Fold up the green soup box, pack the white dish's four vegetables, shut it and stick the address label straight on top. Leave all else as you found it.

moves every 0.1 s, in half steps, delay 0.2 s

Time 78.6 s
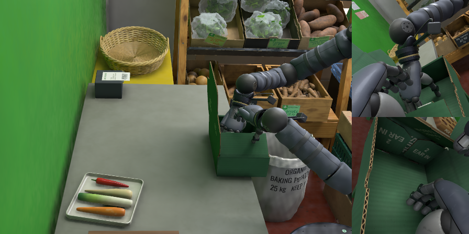C532 R569735587500600501456501410053t515513625i522582626m504581625r487581622l473583609e627703667 L576704560490590542521543412067t515494624i521412625m504412625r488411622l472411609e647704488

Ri500505500m500500501 L495496395523494504500t500493500i500503500m500502500r500505500l500504500
L495498395522494507500t500502500i500499500r500502500l500504500
Ri499504500 L494502396522492507500i500498500r499500500l500499500
L493508398522488507500r500498500
L492518401522484507500
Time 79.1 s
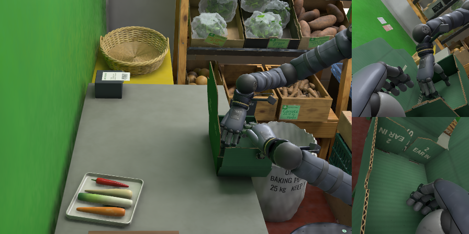C532 R569735587500600502456501410053t515513625i521581625m504580625r487581622l473583609e627703667 L575702532481579559523561424060t515490625i521415625m504414625r488415622l472415609e660705480

Rm501500501 L490528403521480508500
Ri500504501 L486538417521480508500
L482556451518484508500
Ri500503501 L481570485514488506500
Rm501501501 L481568506510490505500
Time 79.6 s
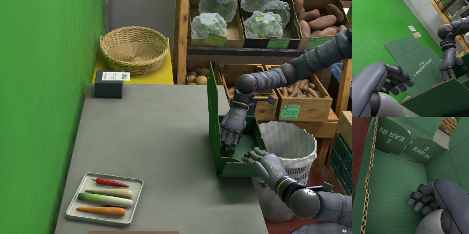C532 R569735587500600502456501410052t515513625i521581625m504580625r487581622l473583609e627703667 L573708510467565568528576441062t515491625i521415625m504414625r488414622l472412609e667710481

Ri500503500 L482554522506494503500
L487526545504498502500
L492500565
L496478572
L494468573499504499500
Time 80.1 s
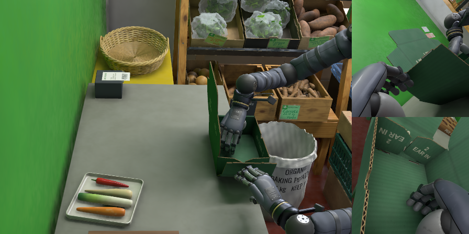C532 R569735587500600501456501410052t515513625i521581625m504580625r487581622l473583609e627703667 L569720519460558571528581449062t515491625i521415625m504414625r488414622l472412609e667716490

L489474570499516499500
L483484570498530507500
Ri499502501 L478498570496538525500
L475506567494536538500
Rm500502501 L478510559489530538500
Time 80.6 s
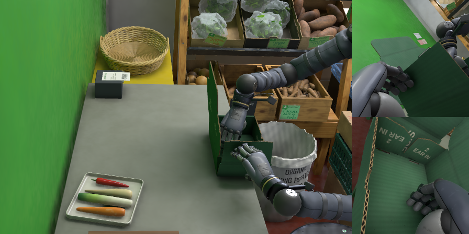C532 R569735587500600502456501410052t515513625i521581625m504580625r487581622l473583609e627703667 L567714538470557576511582444062t515491625i521415625m504414625r488414622l472412609e657715496

Ri500502500 L483510546476520533500
L489508538458512528500
L493506534450504525500
L496508528455496522500i500499500
L498510521468494519500
